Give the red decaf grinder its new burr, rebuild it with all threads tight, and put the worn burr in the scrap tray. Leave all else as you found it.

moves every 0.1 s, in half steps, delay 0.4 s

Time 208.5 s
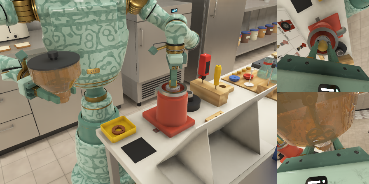C530 R449574379586518453452500412052e336537419 L533601443500600501501499600031e559574503

hold
hold
L498498501501482502500
L499498503501440502500e507490501
L501498502501406502500
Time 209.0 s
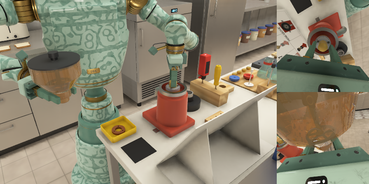C530 R449574379586518453452500412052e336537419 L533601443500600500502500600043e559575503

L500498500501394502500e528460504
L498498501501392502500
L498498501501392502500
L498498501501394502500e513476501
L498498501501394502500
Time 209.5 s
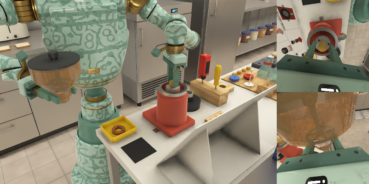C530 R449574379586518453452500412052e336537419 L533601443500600500462500593043e561573503

L500498500501392502500
L501500502502392504500e510480502
L501500502501394502500
L498498501501394502500
L498498501501392502500
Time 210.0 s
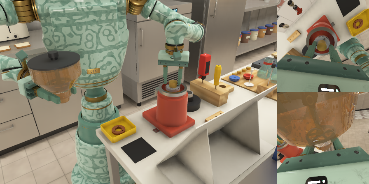C530 R449574379586518453452500412052e336537419 L533601442500600500401500515043e566563503

L501498502501392502500e504488500
L501498502501392502500
L498500501501394502500
L498500501501394502500
L500498500502392504500
